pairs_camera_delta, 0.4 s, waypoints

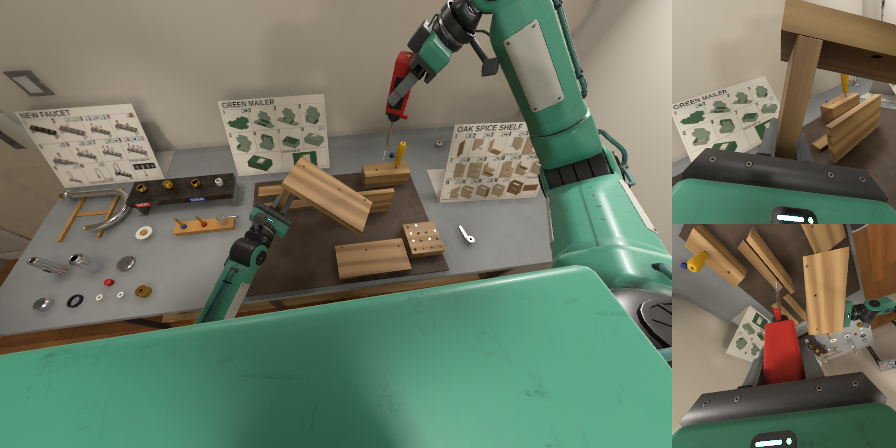R 131 -285 484, -47 29 83, -37 79 -49, 42. L -151 -85 694, 38 -78 50, 84 52 18, 18. Base. Head -9 58. Camera 762, 0 -52 -85

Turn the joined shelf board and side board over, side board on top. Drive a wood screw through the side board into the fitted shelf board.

R: position x=+0 y=+0 z=-1 grip=-10 | L: position x=+1 y=+13 z=+20 rotation rx=-3.2 ry=+20.4 rz=-7.2 grip=-18 | base forward=+0 left=+0 turn_left=+0.0
